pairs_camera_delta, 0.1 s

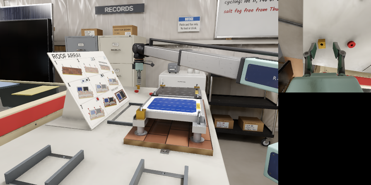R 0 -74 1349, 0 98 22, 4 22 -98, 51. Base. Camera 1157, 0 -98 -22

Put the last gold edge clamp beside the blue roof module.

position x=+0 y=+16 z=+6 rotation rx=+0.0 ry=-2.5 rz=-0.6 | base forward=+0 left=+0 turn_left=+0.0
